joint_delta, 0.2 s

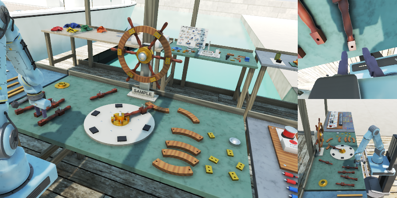R joints -34 24 -8 134 2 26 19, 376 162 64, 0 0 -100, -11 -99 0, 34. Torso joints 524. Base. Camera -250 -608 651, 84 26 -48, 34 -94 8

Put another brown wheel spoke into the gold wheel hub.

R504511504502507486500500 B500500500
